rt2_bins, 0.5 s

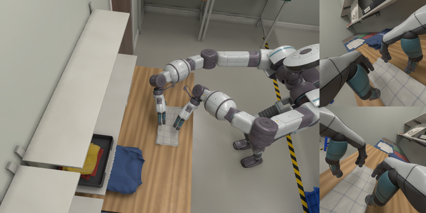R 945 -55 862, -12 14 -98, 29 95 10, 67, tips 21 14 153, 30 102 154, 6 102 154. L 850 0 865, 19 -4 -98, -65 -76 -10, 67, tips 21 -14 153, 30 -101 154, 5 -102 154. Base. Camera 1257 766 2194, -19 -55 -81, -97 23 7

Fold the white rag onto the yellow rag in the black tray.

0 132 133 105 122 134 153 111 128 128 128 128 128 128 128 128 128 133 122 104 121 130 151 111 128 128 128 128 128 128 128 128 128 128 128 128
